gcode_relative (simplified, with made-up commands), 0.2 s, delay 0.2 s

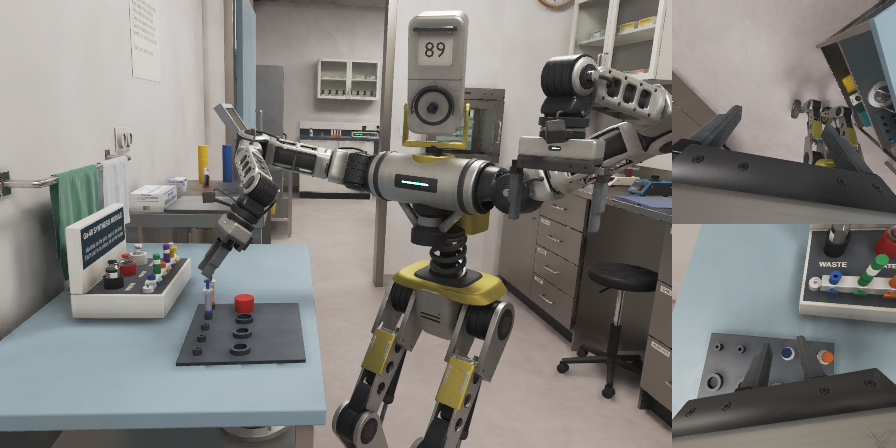R 513 -260 924, 54 -24 -81, -40 -91 0, 35. L 325 397 1118, 0 0 -100, 0 -100 0, 110. Base. Camera 1135 682 1268, -72 -66 -21, -68 74 3

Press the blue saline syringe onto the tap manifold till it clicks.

T1 G91 G1 X-0.2 Y0.2 Z-25.4
